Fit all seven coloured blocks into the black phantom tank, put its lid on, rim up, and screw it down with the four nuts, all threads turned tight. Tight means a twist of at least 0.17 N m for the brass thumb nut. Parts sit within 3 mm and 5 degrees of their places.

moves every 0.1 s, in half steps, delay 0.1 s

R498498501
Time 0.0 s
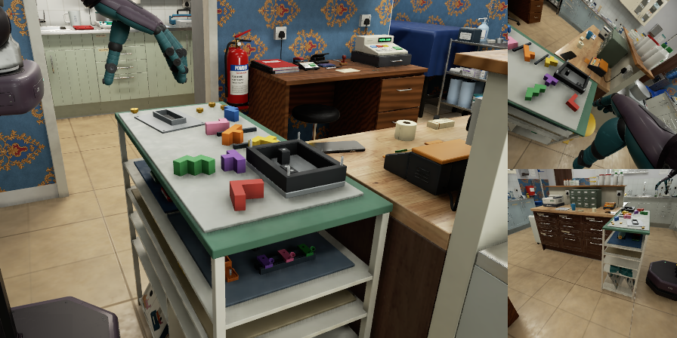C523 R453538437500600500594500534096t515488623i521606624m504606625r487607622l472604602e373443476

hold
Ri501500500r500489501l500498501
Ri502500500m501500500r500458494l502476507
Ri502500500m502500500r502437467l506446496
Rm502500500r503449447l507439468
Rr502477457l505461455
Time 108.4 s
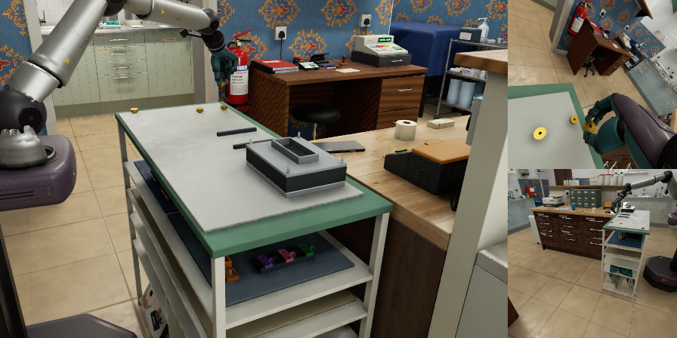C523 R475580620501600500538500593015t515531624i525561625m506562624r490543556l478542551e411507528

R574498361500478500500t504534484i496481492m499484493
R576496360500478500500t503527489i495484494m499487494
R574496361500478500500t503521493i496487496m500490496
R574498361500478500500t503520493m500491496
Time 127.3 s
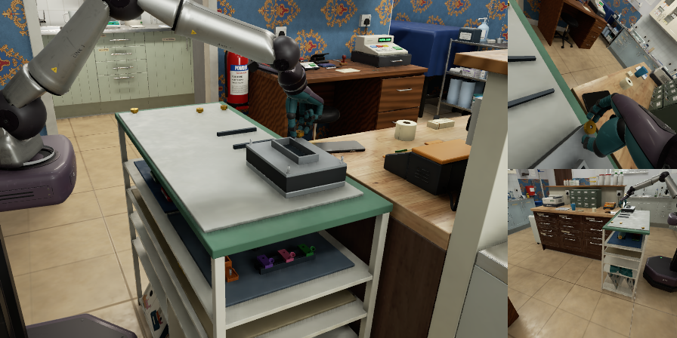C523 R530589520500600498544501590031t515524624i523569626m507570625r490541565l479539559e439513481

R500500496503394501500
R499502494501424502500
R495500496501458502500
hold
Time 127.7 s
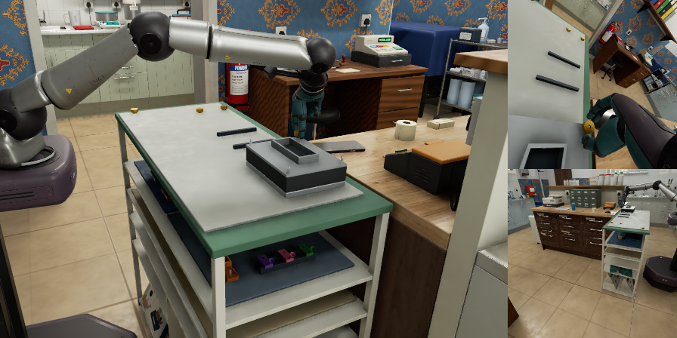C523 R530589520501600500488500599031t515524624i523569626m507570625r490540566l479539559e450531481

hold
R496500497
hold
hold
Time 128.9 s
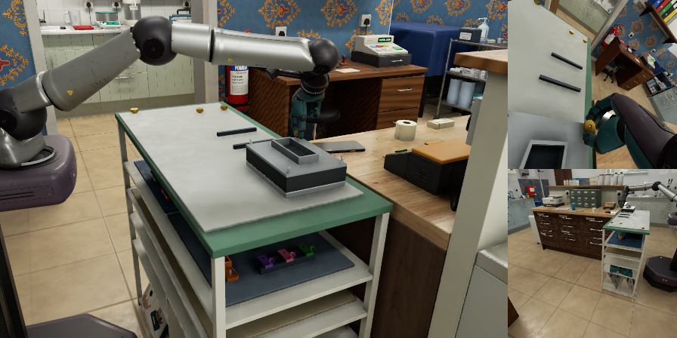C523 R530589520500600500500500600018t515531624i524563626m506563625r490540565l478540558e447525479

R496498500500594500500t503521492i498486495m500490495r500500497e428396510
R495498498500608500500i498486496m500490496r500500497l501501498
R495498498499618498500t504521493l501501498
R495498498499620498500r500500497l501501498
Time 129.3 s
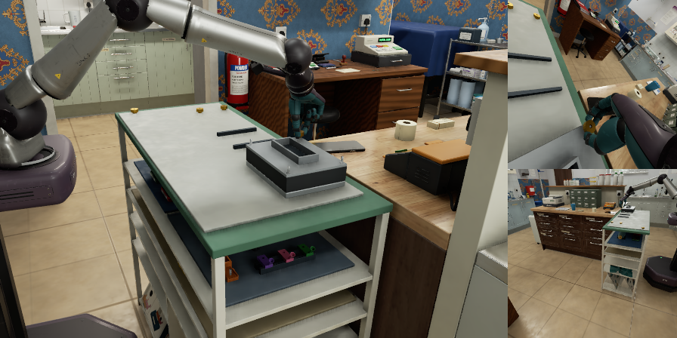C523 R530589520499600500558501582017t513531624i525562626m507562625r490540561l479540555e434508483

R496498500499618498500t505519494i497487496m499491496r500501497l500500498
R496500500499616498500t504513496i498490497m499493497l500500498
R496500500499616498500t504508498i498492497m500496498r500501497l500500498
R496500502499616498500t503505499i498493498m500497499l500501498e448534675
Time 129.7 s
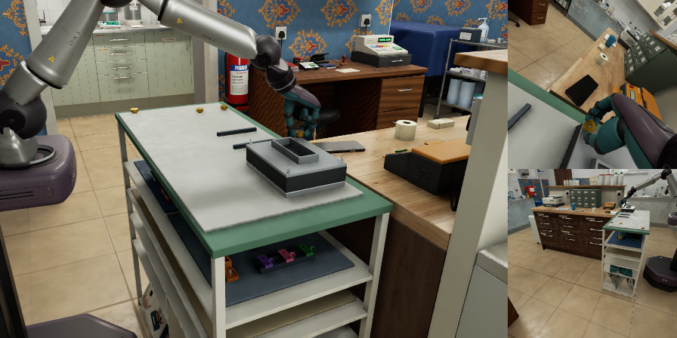C523 R530589519499600501599501515018t515530624i525563626m506563625r490541557l478541552e423502503

R496498502499616498500t503506499r500501499
R497496504497618499500t502510498i498491498m500495499r500502499
R497496504497620499500t502514496i498489497m500494498
R498496505497620499500t502513496m500495498
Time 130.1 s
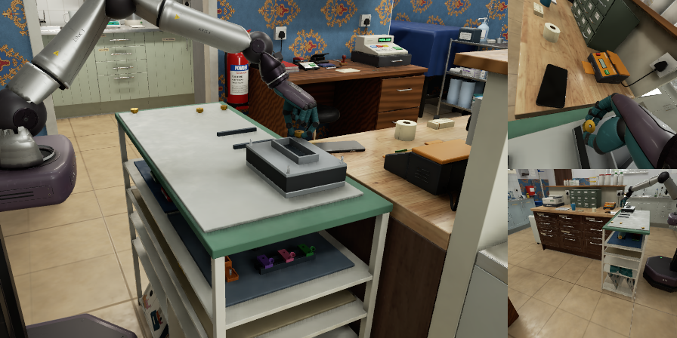C523 R530589519499600502589501454018t515530624i524563626m506562625r490543556l478541551e418514530

R498498505497620499500t502510497i498491497m500497498
R500498504496620500500t503508498i499493498m500498499
R499498503496612502500t504507498i499494498
R498500501498600501500t504509498i499494498m500496499
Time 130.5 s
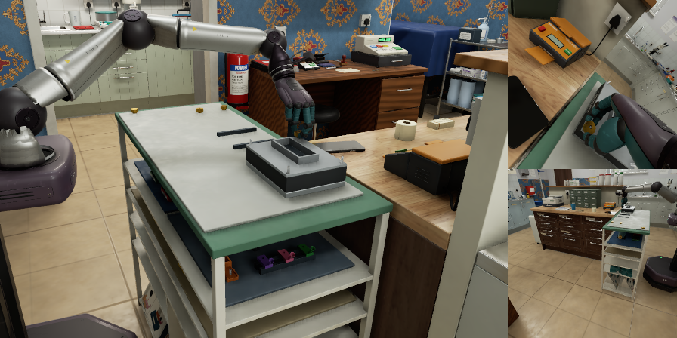C523 R530589520501600501537500407018t514529624i524561626m506563625r490543556l478541551e428534536

R496500500498568501500m500495498
R496500500499530503500t503508498
R495498503501482502500t501503499i500498499m500498499
R496496502501442502500t500499500i500501500m500501500e440458544
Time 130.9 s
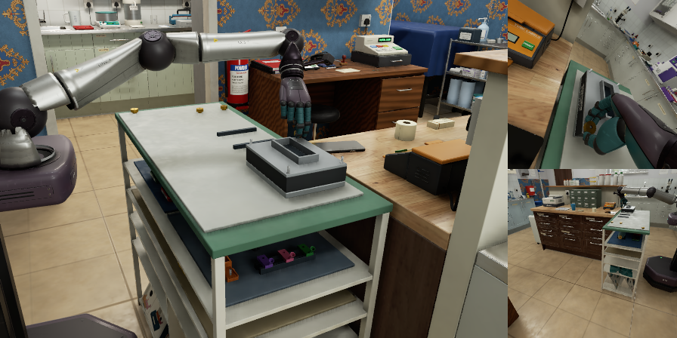C523 R530589520500600500513500401018t515529624i524561625m506563625r490543556l478542551e436540532

R495496503500410500500t500497500i500503500m500503500
R496496500500390500500t499495500i500504500m500505500
R495496498499380498500t500494500i499508499m500506499r500499502l500499501
R494498497499376498500t500497500i499507500m500504500r500498506l501498505
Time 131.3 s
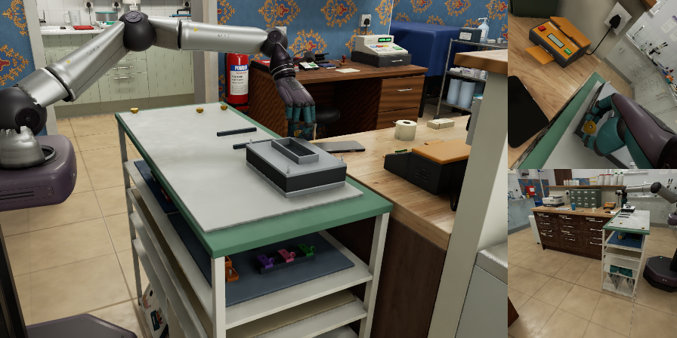C523 R530588520499600501567501425028t514525624i524567625m506569625r490543557l478541551e421525537

R495500496499374498500i499504500r500499505l500499504
R496502497499374498500r500499503l500499503
R497500499499376498500i500499500m500499500r500500502l500500502
R497496499501378497500r500500502
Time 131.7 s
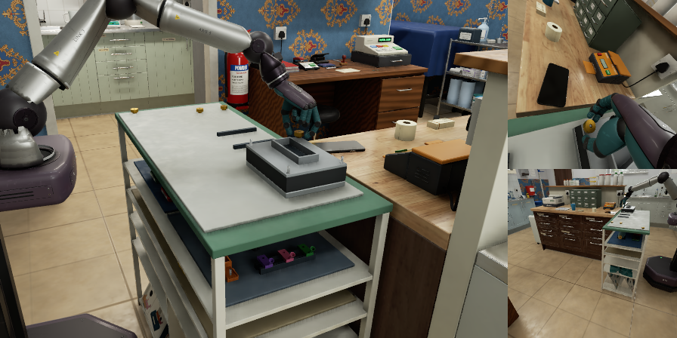C523 R529590520498600500600502500032t514524624i523570625m506570625r490541562l478540556e419506518

R499492498501378497500r500500502l501500502
R501488497503376496500r500500502e558498340
R502488499503374496500r500500502l500500502
R502492499505374497500
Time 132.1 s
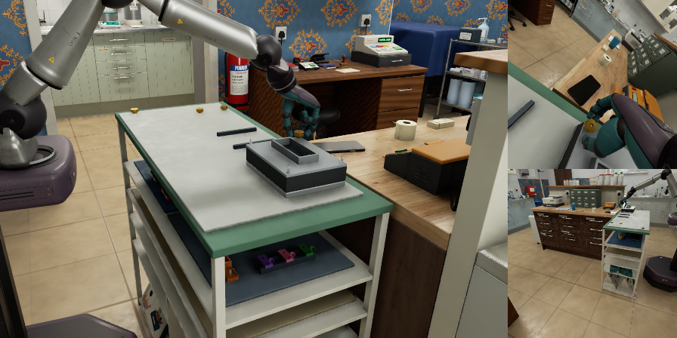C523 R529589520499600498580502560031t514524624i523570625m506570625r490541564l479539558e429503491

R502494499505374497500r500499501
R503498496504374500500r500499501
R503498496503382501500
R500500496503394501500
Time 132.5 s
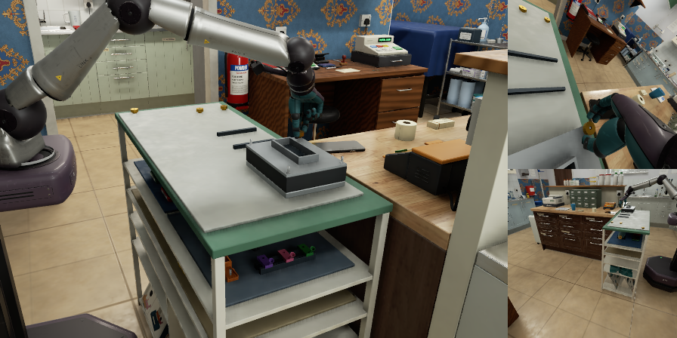C523 R530588520500600499517501598031t514524624i523570625m506570625r490540566l478540559e443519480

R497502495503424501500
hold
R495500496
hold
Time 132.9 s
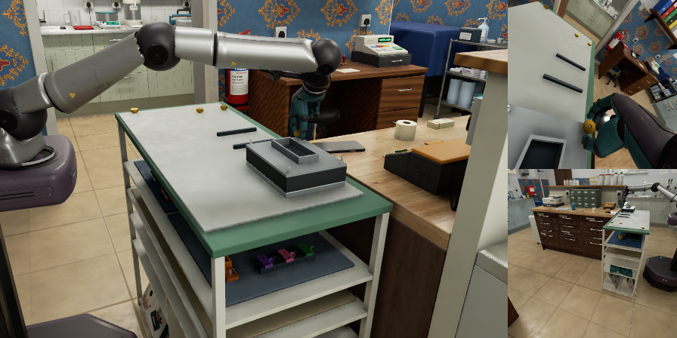C523 R530589520500600500485500599031t514524624i523570625m506570625r490540566l478540559e451532481

hold
Rt501501500i500498500m500497500
Rt501504500i500495500m500495500
R497498499500504500500m500495500
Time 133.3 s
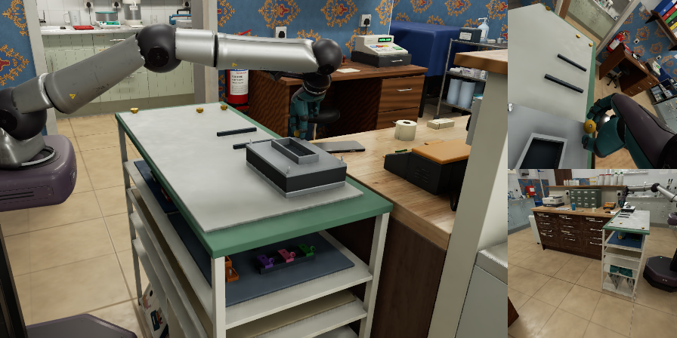C523 R530589519500600500484500599028t515525624i523568625m506567625r490540566l478540559e451532481

R497498499500506500500i500495500m500495500
R497498499500514500500t500503501i500496500
R497498499500526500500i500499500m500499500
R497498499500550500500t500504500
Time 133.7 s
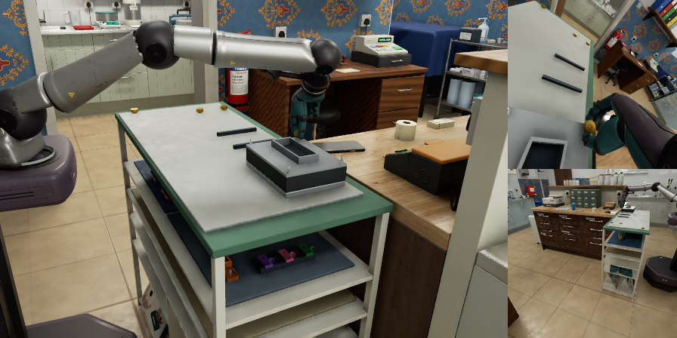C523 R530589520500600500495500600021t515528625i524564626m506564626r490540566l478540559e449529480

R496498497500572500500t501511496i499493498m500493497r500500499
R495498498500594500500t502522492i498487496m499487495r500500497l501500498e428396510
R496498500499608498500t503523491i498486495m499487494
R496498500499618498500t504522492i498487496m499487495r500500497l501501497
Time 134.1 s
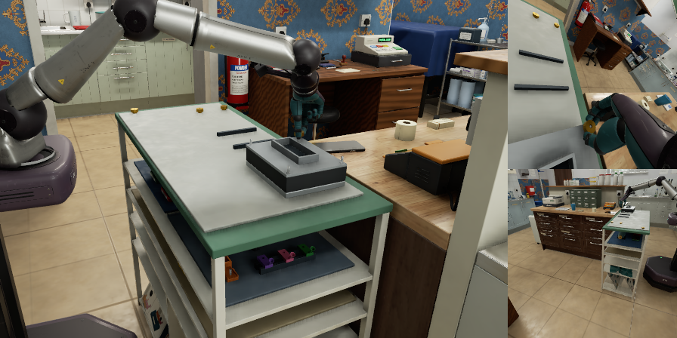C523 R530589520499600500542500591017t514530624i524562625m506562625r490540563l479540558e438512481

R496498500499620498500t504521493m500488495r500500497
R496498500499620498500r500500497l500500498
R496498500499618498500t505518494i498490497m500490496r500500497l500500498
R496500500499616498500t505515496i499491498m499491497r500500497l500500498
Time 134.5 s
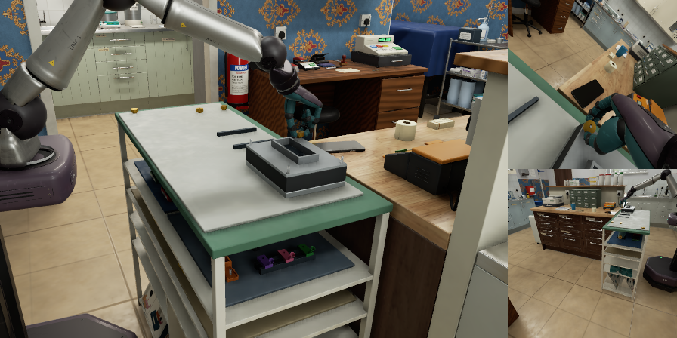C523 R530589520499600500592501540017t514531624i524562625m507562625r490540560l479540555e425502497

R496500500499614498500t504511497i499493498m499493498l500501498
R496498502499616498500t503510498i499493498r500501498l500501498e460566680
R496496502497618499500t502507498i498494498m500495498l500501498
R497496504497620499500t502506498l500501498
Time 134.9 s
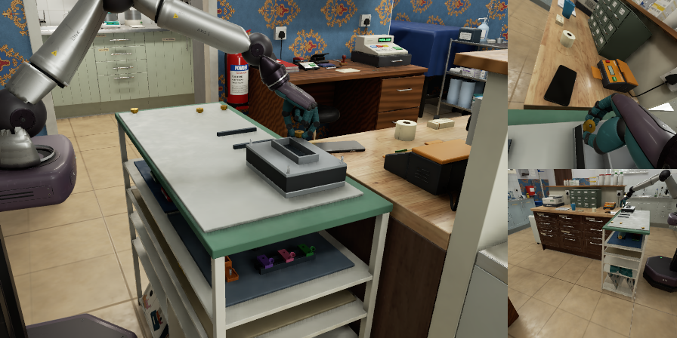C523 R529589519499600501596501472017t516530624i524563626m506561625r491541558l478541552e418510525

R497496504497620499500t501506499i499495499m500497499r499501499
R499496503497622499500t501507498i499494498
R500498504497620499500t502511497i499493498m500495498r499502499
R499498503498612501500
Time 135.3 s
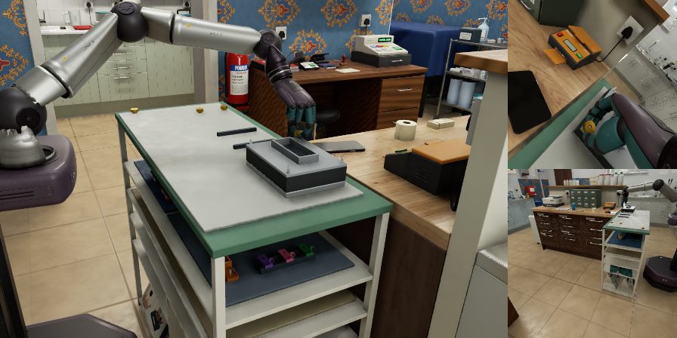C523 R530589520501600501545501410018t514529624i524562625m506562626r490542556l478542551e424529538

R499498503498598501500t503510498i499495499
R496498502499566503500
R496498502499530503500t503508498i499496499m500495498
R496498502501484502500t501503499i500498499m500498499
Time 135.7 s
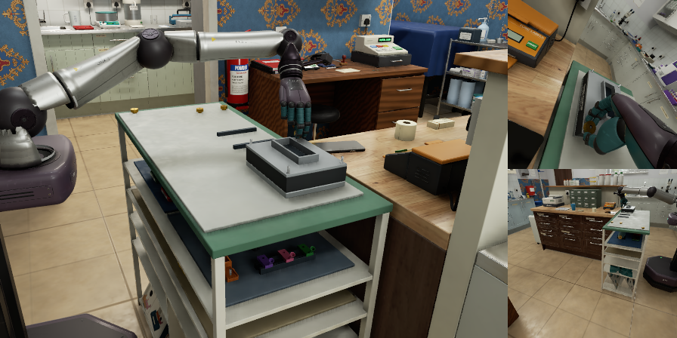C523 R530589520500600500510500401018t514530624i524562626m506562626r490543556l478542551e436541531

R496498502500444500500t500499500i500501500m500501500
R496496502500410500500t500497500i500503500m500503500e412430551
R496496500500388500500t500495500i500504500m500505500
R496496500500378500500t500494500i500507499m500507499r500499502l501498502
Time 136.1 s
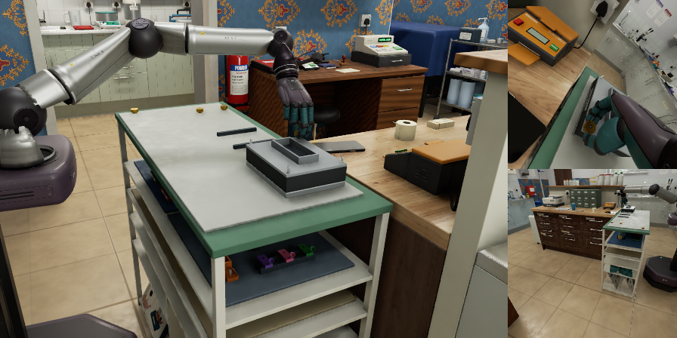C523 R530589520500600501552501414024t514527624i524565626m506566626r490543556l478542551e424530538

R495498498499376498500t501497500r500498506l500499503
R496500497499374498500i500503500m500502500r500499505l501498506
R496500497499374498500l500499504
R496500497499376498500m500499500r500500502
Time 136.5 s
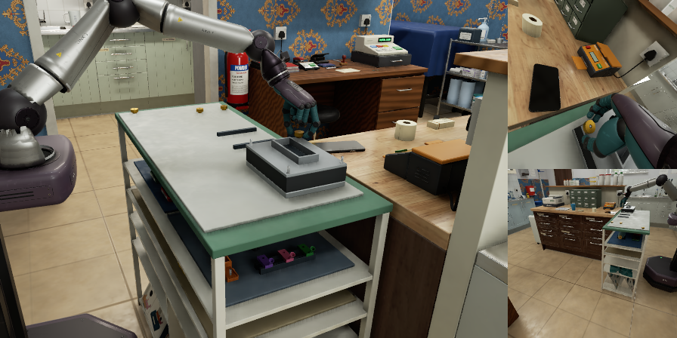C523 R529589520498600501596502473032t515523624i524570625m506570626r490541562l479540556e418510525

R497496499501378497500r500500502l500500502
R498492501503378496500r500500502
R500488500503376496500r500500502
R502488499504374495500r500500502l500500501e566528366
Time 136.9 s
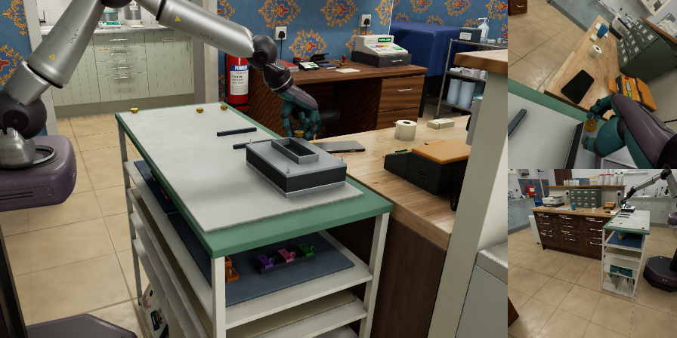C523 R529590520498600499590502544031t515523624i524570625m506570625r490541564l478540558e426502496

R502492499505374497500e575554395
R502494499504374498500r500499501l501500501
R502496499504374498500
R501498497504382500500r500499501l501499501
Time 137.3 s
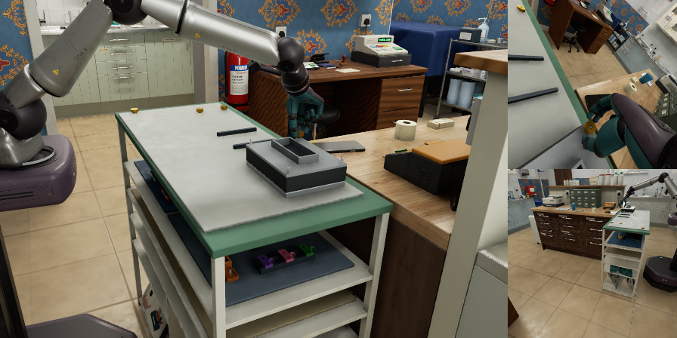C523 R530589520500600499535501594031t515523624i524570625m506570625r490540566l479540559e439513481

R501500497503394501500
R497500495501424502500
R495500496501458502500
hold
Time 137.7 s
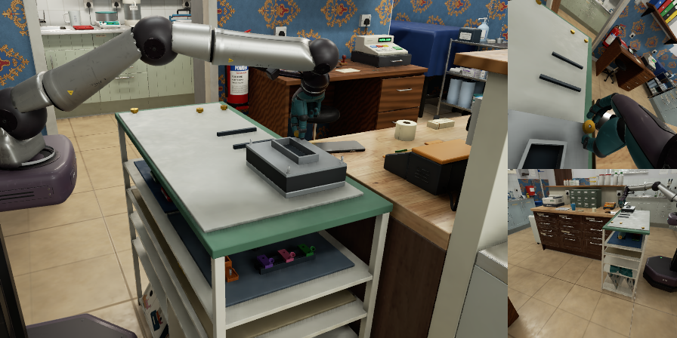C523 R530589520500600500486500599031t515523624i524570625m506570625r490540566l479539560e450531481

hold
R497500499
Rt500502500i500497500m500498500
Rt500504500i500495500m500495500
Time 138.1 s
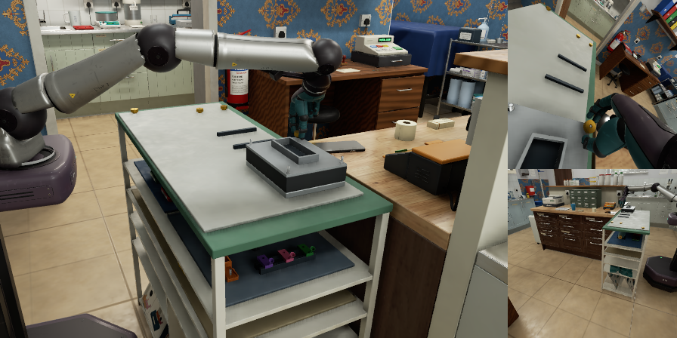C523 R530589519500600500484500599029t515524624i524568626m506569625r490540566l479539560e451532481

Rt500504500i500495500
R497498499500502500500t500504500i500495500m500495500
R497498499500504500500t500503500
R497498499500512500500t500503500
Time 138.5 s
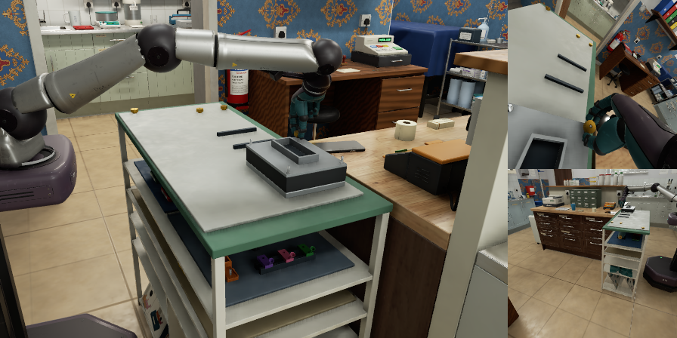C523 R530589520500600500485500599021t515528624i524564626m506564626r490540566l479539560e451532481

R496498497500522500500t501509498i499494498m500495498r500500499l500500499
R497498499500542500500t503525491i498487495m500488494r500500497l500500498
R497498499499566498500t504534484i497481492m499482491l501500497
R497498499499588498500t504530487i497484494m499485493r500500497
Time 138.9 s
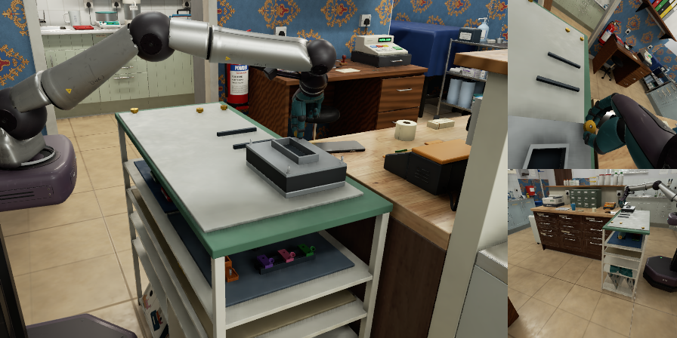C523 R530589520499600500515501599015t515532623i525562625m506562624r490540564l479539557e446522479

R496498500501606497500t504529488m499485494r500500497l501501497
R496498500502616499500t503526489i497485495m500486494r500500497e419408544
R497498499499620498500t503524491i498487496m500488495r500500497l500500498
R497498499499618498500t503519493i498490497m500490496r500500497l500500498
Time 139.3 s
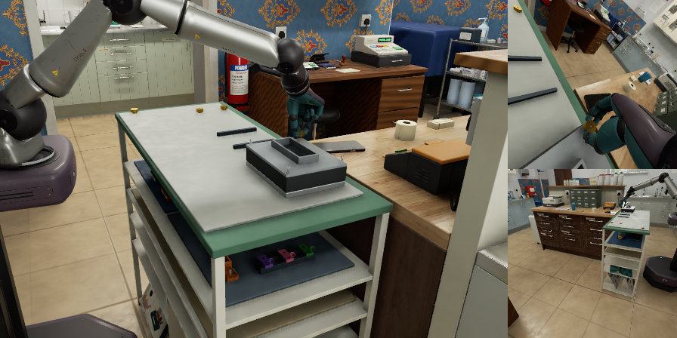C523 R530589520499600500575501567016t515531624i525562625m506562625r490540560l479539555e432506485

R496500500499616498500t502514496i498492498m500493498l500500498
R496500500499614498500t502509497i498494498m500495498r500501497l500501498
R497500499500614500500t501506499i498495499m500496499l500501498
R498500501498616501500t501504499i499496499m500496499
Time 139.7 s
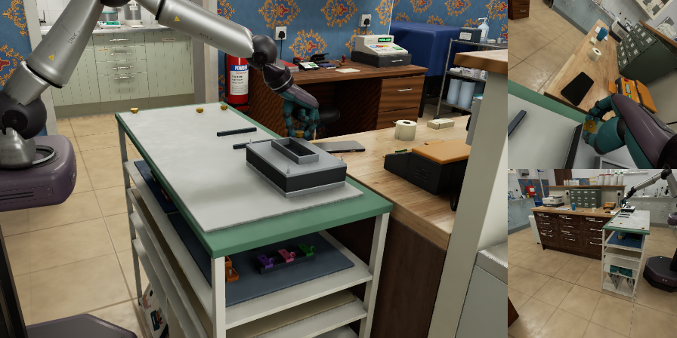C523 R529589520499600501599501512017t515531624i524563626m506563625r490540557l479540552e421503508

R498498501497618499500t501509498i499493498m500494498r500502499l500501499e467588678
R498498501496620500500t501514496i498490497m500492497
R497496504496620500500
R499498503496620500500r499501499l500501500
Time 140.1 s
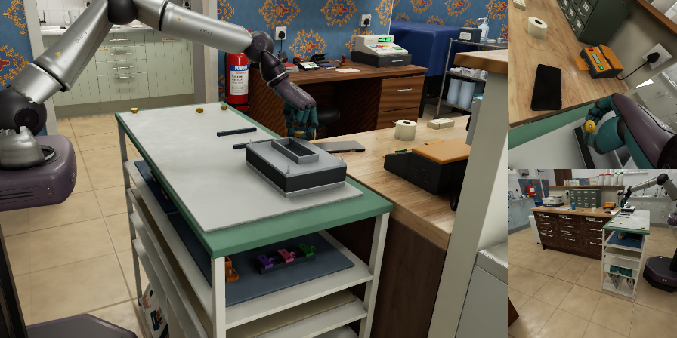C523 R530589520499600502577501436017t515530624i524562625m507562625r490542557l478541551e419518534

R499498503496620500500i499492498
R498498501497614499500t502514496
R498498501498604501500t503513496i499493498m499494497
R498500501498576501500t503512497i498494498m499494498
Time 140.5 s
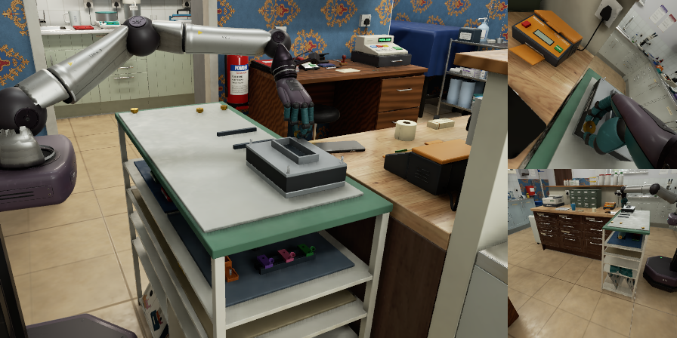C523 R530589520501600500527500404017t514530624i524562626m506563625r489543556l478542551e431537536

Rt503510497i498495498m500495498
R497498499501496502500t501505499i499497499m500497499
R497496499501454502500t499500500i501499500m501500500
R496496500501418502500t500498500i501502500m500502500
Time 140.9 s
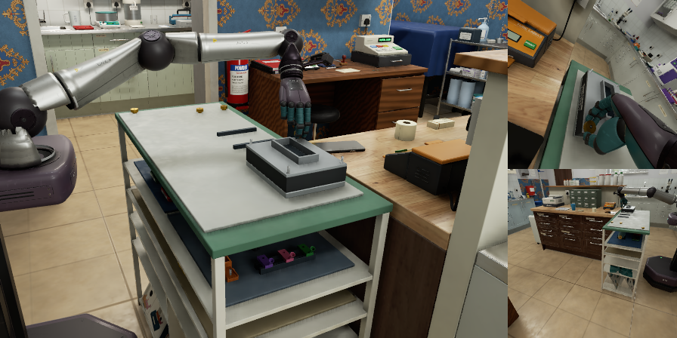C523 R530589520500600500519500402019t514529624i524563626m506563625r489543556l478542551e433539534

R496496500500394500500t500496500i500504500m500504500e409414538
R495496498500382500500t500494500i500508500m500506500r500499502l500499501
R496498497499376498500t500496500i499507499m500506499r501497503l501498505
R495500496499374498500t501498500i500504500m500503500r500498506l500499503
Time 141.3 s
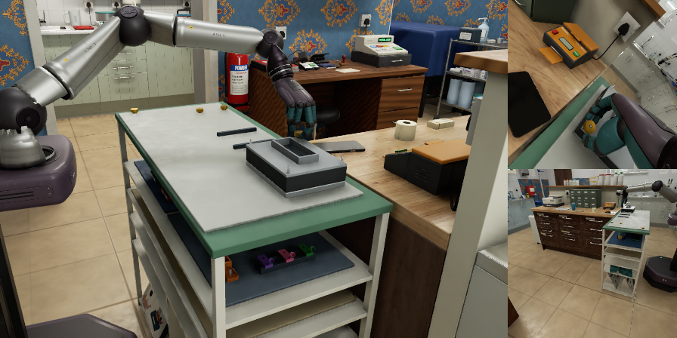C523 R530589520499600501576501435031t514524624i524570625m506570625r490541558l478541553e419522536

R495502496499374498500i499500500r500499504l501499505
R496500497501376497500i500499500l501499504
R499496498501378497500r500500502
R500492500501378497500r500500502l500499502
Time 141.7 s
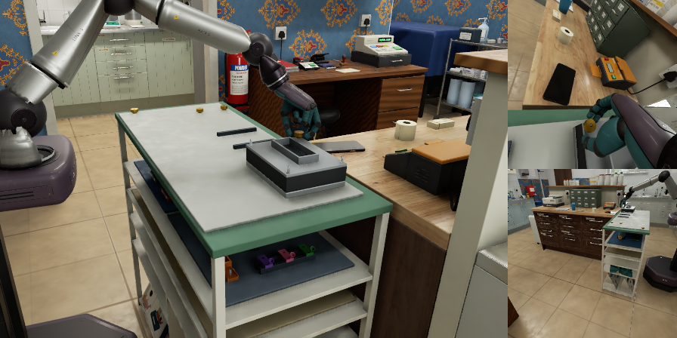C523 R529590520498600500600502503031t515524624i524570625m506570625r490540562l479539558e421504513

R500490500503376496500r500500502e557488334
R502490499503374496500r500500502l500500501
R502490499504374495500r500500502
R504492498505374497500r500500502
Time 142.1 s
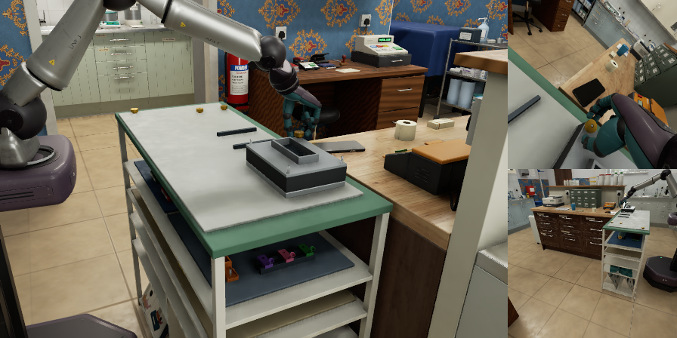C523 R529589520499600498564502577031t515524624i524570625m506570625r490540565l478539559e431505488

R503494496504374500500
R502498495504378500500
R500500496503390501500
R497500495503414501500
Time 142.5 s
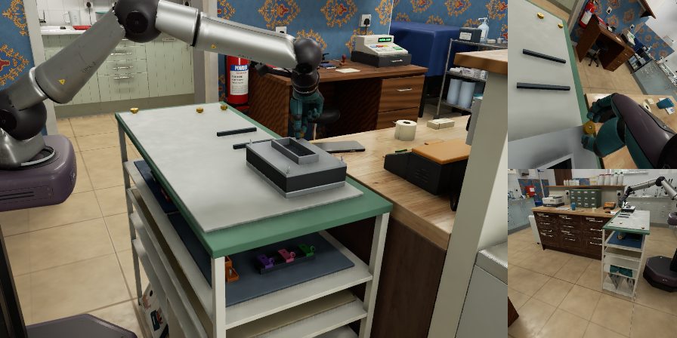C523 R530589520500600499507501600031t515524624i524570625m506570625r490540566l478539560e446523480

R496500497502448499500
R496498497
hold
hold
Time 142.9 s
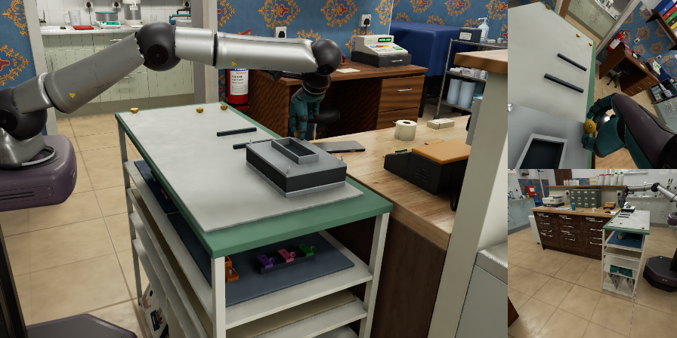C523 R530589519501600500484500599031t515524624i524570625m506570625r490540566l478539560e450532481

hold
Rt500504500i500496500m500495500
R497500499500502500500
R497498499500504500500t500504500i500496500m500495500
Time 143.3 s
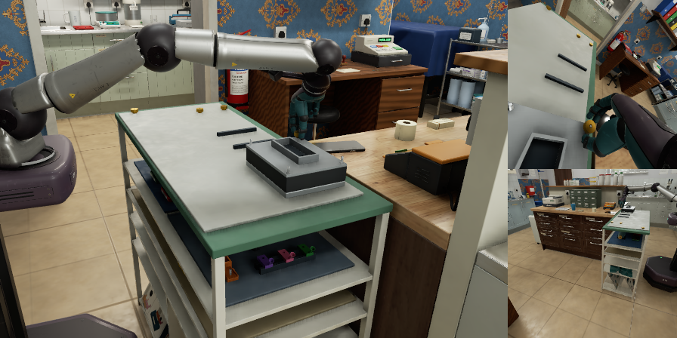C523 R530589520500600500484500599025t515527624i524567625m506567626r490540566l478539560e451532481

R497498499500506500500t500504500i500496500m500496500
R497498499500514500500i500496500
R499498498500526500500t500506498i499497499m500496498
R497498499500550500500t502523491i498490496m499488494r500500498l501500498
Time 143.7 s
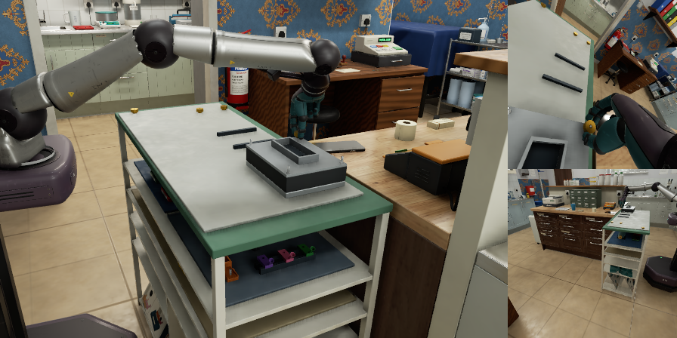C523 R530589520500600500495500600019t515530624i524564625m506564625r490540566l478539559e449528480

R497498499500572500500t505537483i497483493m499481490r500500497
R497496499500594500500t505537482i497481493m499481491l501501497e430398509
R496496500500608500500t505539480i497480492m500481490r500500497
R496496500499618498500t504537481i497481492m500482491r500500497l501500498
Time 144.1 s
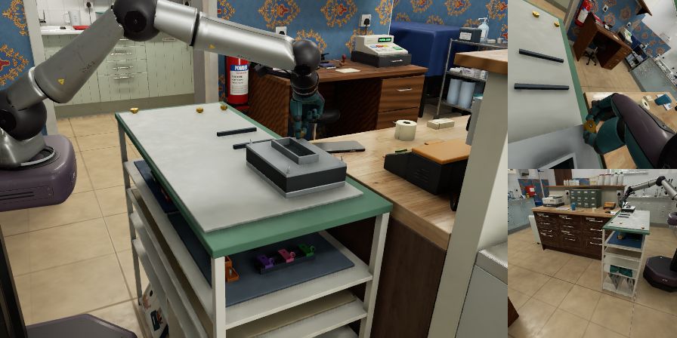C523 R530589519499600500542501591016t516532623i524563625m506562624r490540563l479540557e438512481

R496498500501620497500t504533484i497483494m499484493r500500497l500500498
R494498501499618498500t503528487i498487495m497486494r500500497l500500498
R496498500499616498500t502523491i498490496m498489495l500500498
R496500502499616498500t501517494i499491497m500491496r500501497l500501498e440504661
